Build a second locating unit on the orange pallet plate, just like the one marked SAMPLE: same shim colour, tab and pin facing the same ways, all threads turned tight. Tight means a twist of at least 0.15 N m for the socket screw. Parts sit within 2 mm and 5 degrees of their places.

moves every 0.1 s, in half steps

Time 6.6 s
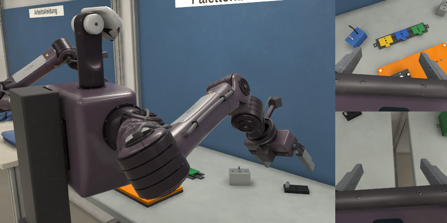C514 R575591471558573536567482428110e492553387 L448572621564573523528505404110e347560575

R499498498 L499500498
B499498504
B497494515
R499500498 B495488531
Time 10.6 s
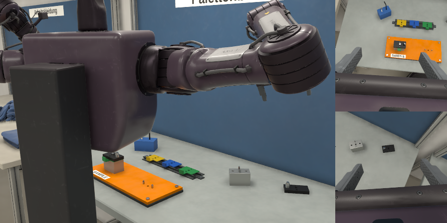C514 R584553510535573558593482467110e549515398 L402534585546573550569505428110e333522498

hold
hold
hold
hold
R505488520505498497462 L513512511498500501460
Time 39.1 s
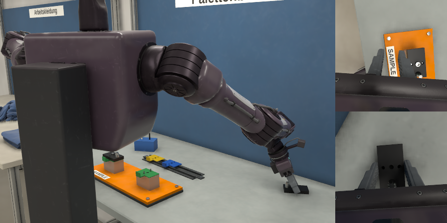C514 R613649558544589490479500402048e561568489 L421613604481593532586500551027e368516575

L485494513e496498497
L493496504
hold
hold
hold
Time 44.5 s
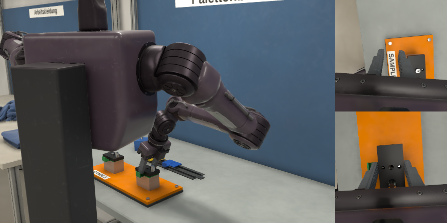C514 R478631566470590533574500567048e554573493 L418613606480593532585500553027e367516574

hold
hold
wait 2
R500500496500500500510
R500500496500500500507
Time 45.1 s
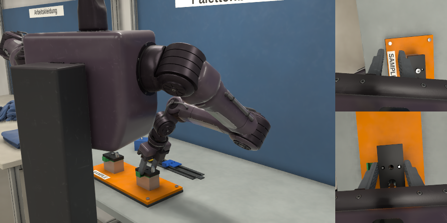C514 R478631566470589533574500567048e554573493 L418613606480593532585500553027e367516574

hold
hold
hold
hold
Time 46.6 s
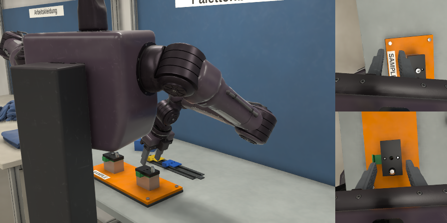C514 R481619562470589533574500567055e559568493 L418613606480593532585500553027e367516574

R505486493
hold
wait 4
R502500499
hold
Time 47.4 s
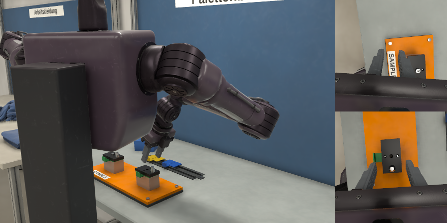C514 R482618562470590533574500567055e560566493 L418613606480593532585500553027e367516574

hold
hold
B501503496
B502511485
B504522470
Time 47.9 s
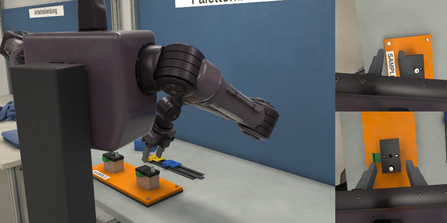C514 R483618562470589534575500566055e559566492 L420612607481593532586500551027e368516577

R498500501 B507532455
B509540444
B511546436
B512549433
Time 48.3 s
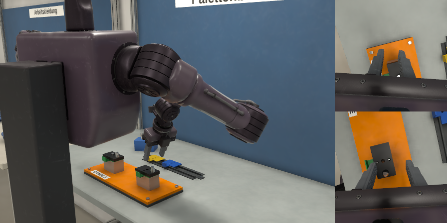C514 R485618567476590538585500553055e549566485 L430613622486593535593500536027e374516600

B512549432
B510545436
B509539444
B507531456
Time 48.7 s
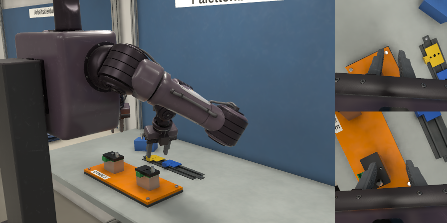C514 R488618573484590541594500535055e535566480 L445613638493593537598500518027e386516627

B505521470
B502510485
R499498494500500500500
R499498494
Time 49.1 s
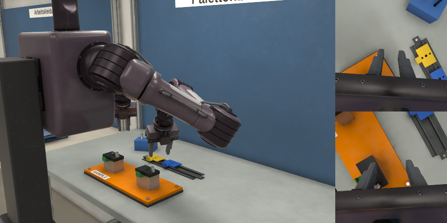C514 R489618574487590542596500530055e531566478 L450613641495593537599500512027e391516634

hold
hold
hold
hold
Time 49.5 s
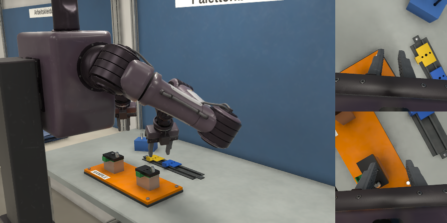C514 R489618574487590542595500530055e531566479 L450613641495593537599500512027e390516634

hold
hold
R519496480500508500500 L506500510497494499500
R540492466499516498500e517476465 L512502530492486498500
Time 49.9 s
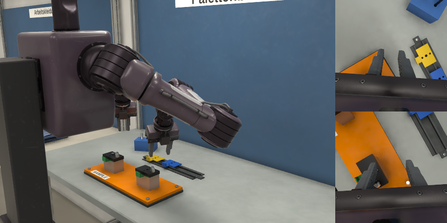C514 R491618573488590542596500527055e531565477 L450613642495593536599500514027e390516634

R562488451497522499500e525462447 L517506548487478498500
R579486440497528499500e520464429 L523508561484472495500
R586486433497532499500 L525508566483470494500
R587486431496532500500 L526508568483468494500
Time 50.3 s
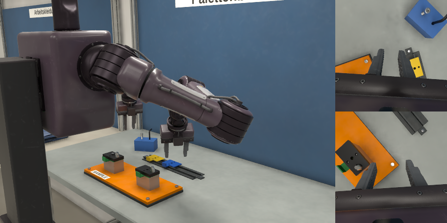C514 R507615561497591542600500507055e535558462 L455615655492597524594500533027e394517634

R584486430497532502500 L526508568484468493500
R582486433498532501500 L526508568483470491500
R569488443497526499500 L525508566485470490500
R556490453497520499500 L524506564487470489500
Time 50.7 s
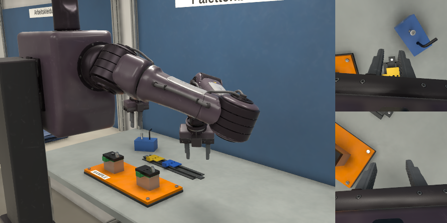C514 R525612547506592540599500484055e534551446 L462617670494599509584500555027e404520634

R540492466497516499500 L522506556490474490500
R527494478497510499500 L519506547491480491500
R512496489500506500500 L513508532494486494500
L506508519498490497500
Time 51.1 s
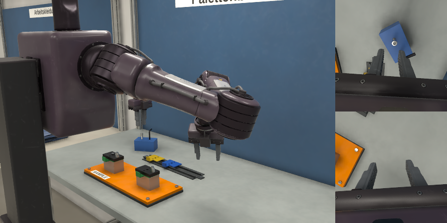C514 R531611542509592538597500476055e533549442 L466620681499600500574500567027e414524633

R498500497 L502502508
hold
hold
hold
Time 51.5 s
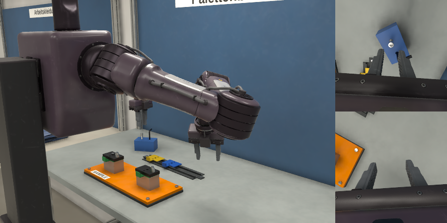C514 R531611542509592538597500475055e533549441 L467620683500600500572500569027e416525633

hold
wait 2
L497496495
hold
hold
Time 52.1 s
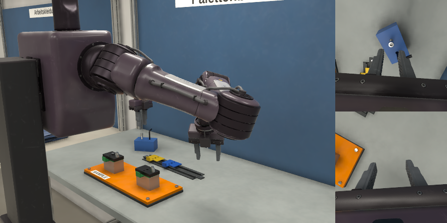C514 R531611542509592538597500475055e533549442 L467620682500600500572500569027e416525633

hold
L496514500
L496532500499500498500
L496540500
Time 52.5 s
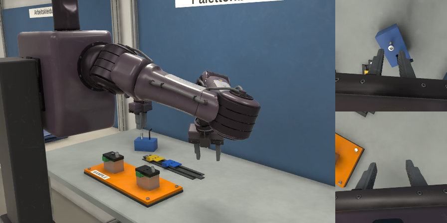C514 R531611542509592538597500475055e533549442 L466625683500600500572500569027e416527633

L496540497
L496532497
L496522497500498500500
L498510497
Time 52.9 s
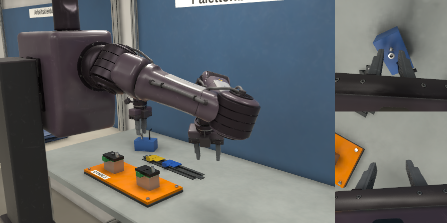C514 R531611542509592538597500476055e533549442 L466631683500600499572500569027e419531632

hold
hold
L498498497500500500474
hold
L497500495
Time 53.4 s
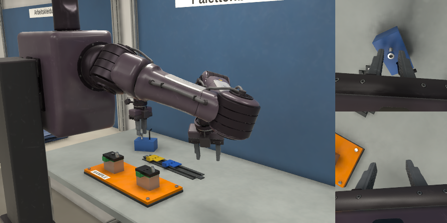C514 R531611542509592538597500475055e533549442 L466632683500600499572500570026e419532632

hold
L498498497
hold
hold
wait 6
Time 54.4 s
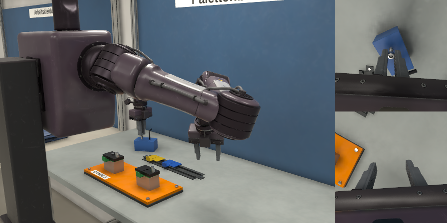C514 R531611542509592538597500475055e533549442 L466632683500600499572500570012e419532632

L497496495
hold
hold
hold
L498478497
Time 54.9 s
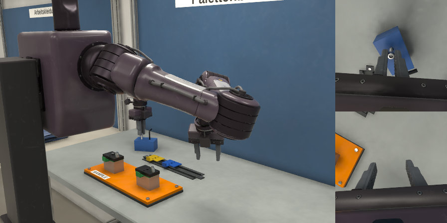C514 R531611542509592538597500475055e533549442 L466632683500600499572500570012e419532632

L498456497
L498442497
L498438497e500466500
L499436494
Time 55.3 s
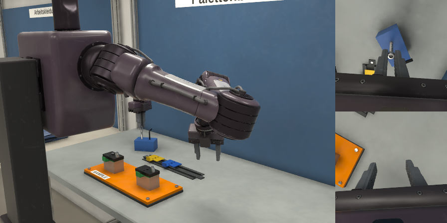C514 R531611542509592538597500476055e533549442 L466621683501600500572500570012e415525633

L499434489
L500428472
L505428451
L506448425
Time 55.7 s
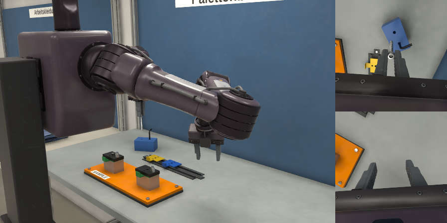C514 R531611542509592538597500476055e533549442 L467606678501600500572500570012e409517634

R498498497 L508470404500502500500
L509486394e474482499
L511496393e485480497
L510500391e495490498
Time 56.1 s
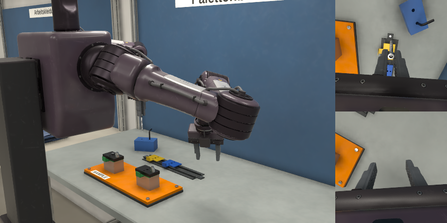C514 R531611542509592538597500475055e533549442 L469602656501600500572499569012e400513634

L509498394498502501500e502494499
L509498394e511496499
L509498394e517488497
L509498394e523482496
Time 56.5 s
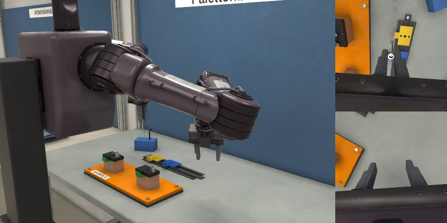C514 R531611542509592538597500475055e533549442 L471602633500600500573500568012e400511633

L511498393
L509500394
L509500394500502500500
L509498394e556482489
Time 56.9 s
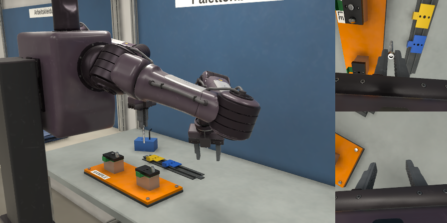C514 R531611541509592538597500475055e533549442 L474602609500600501573500568012e408510633

L509498394e565470482
L509498394498502501500e569480480
L509498394e571494479
L510500398e573498475
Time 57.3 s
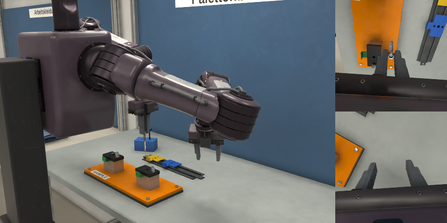C514 R531611541509592538597500475055e533549442 L476602586500600500574500567012e422505628

L507506407e573502471
L505514419
L504520438
L502522462
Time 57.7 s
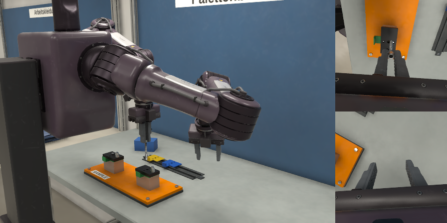C514 R532611541509592538597500475055e533549442 L478605568499600500574500567012e437507622

L499520478
L497512490
hold
hold
